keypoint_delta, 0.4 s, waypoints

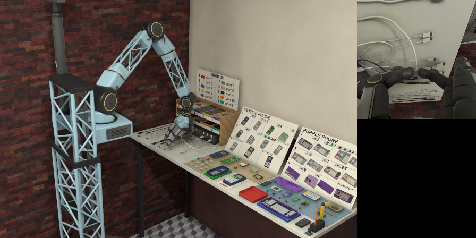R 30 993 2382, -14 97 20, -87 -3 -49, 7, tips 0 -18 158, 30 105 173, 0 13 160, -30 97 175. Camera 1063, 0 34 94, 100 -1 0

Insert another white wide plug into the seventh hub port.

R518504568519501486527500516t500510494i500504498m500484491r500498501
